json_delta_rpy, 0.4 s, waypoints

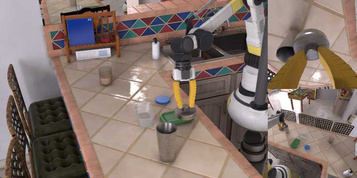R 226 572 226, -18 28 -94, -85 -53 1, 26. Camera -186 1740 1001, 43 -76 -48, -88 -46 -5

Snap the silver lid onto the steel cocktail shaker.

{"arm": {"position": {"x": 40.4, "y": 71.8, "z": 29.9}, "rotation": {"roll": 0.7, "pitch": -0.4, "yaw": -19.4}, "grip": 0.04}}
